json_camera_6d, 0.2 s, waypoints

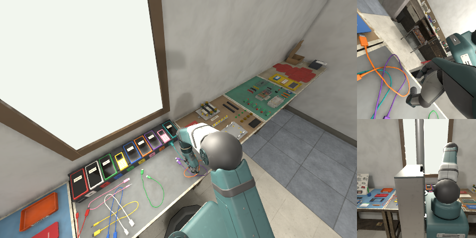R 69 299 730, -18 74 65, 59 61 -53, 17, tips 17 24 106, 17 70 108, 6 43 75. Base. Head 52 50. Camera 825, 0 -64 -77
{"arm": {"position": [0.069, 0.299, 0.730], "rotation": [0.790, -0.291, 0.540, 0.587, 0.611, -0.531], "gripper": 0.017, "thumb": [0.017, 0.024, 0.106], "index": [0.017, 0.070, 0.108], "middle": [0.006, 0.043, 0.075]}, "base": [0.000, 0.000, 0.000], "head": [0.908, 0.873]}

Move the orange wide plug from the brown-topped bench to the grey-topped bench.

{"arm": {"position": [0.068, 0.300, 0.730], "rotation": [0.790, -0.292, 0.539, 0.588, 0.610, -0.531], "gripper": 0.017, "thumb": [0.017, 0.023, 0.106], "index": [0.017, 0.070, 0.108], "middle": [0.006, 0.043, 0.075]}, "base": [0.046, 0.000, 0.002], "head": [0.908, 0.873]}
